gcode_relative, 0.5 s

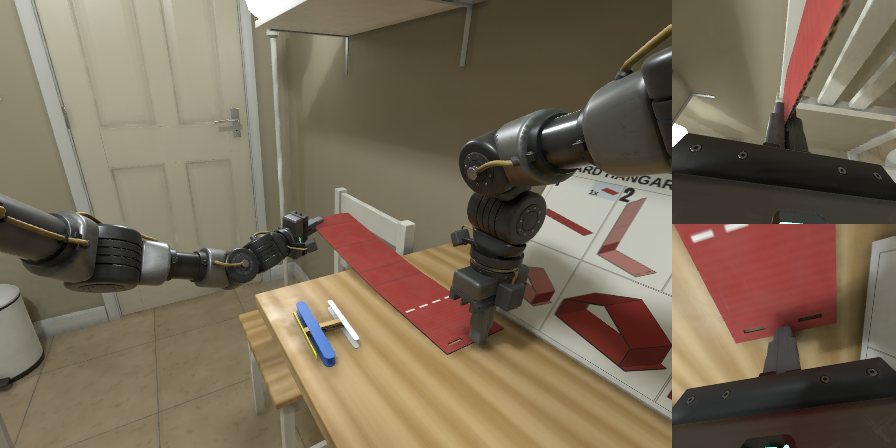R 618 -84 15, 0 1 -100, 91 -41 0, 0. L 788 395 34, 100 5 5, 5 10 -99, 2. Camera 139 -163 374, 74 56 -37, 61 -79 1

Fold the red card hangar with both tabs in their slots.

T1 G91 G1 X0.0 Y0.0 Z0.0 A0.0 B0.0 C0.0 S0.1
T2 G91 G1 X-12.3 Y-26.7 Z93.7 A19.3 B-8.5 C-1.6 S0.0
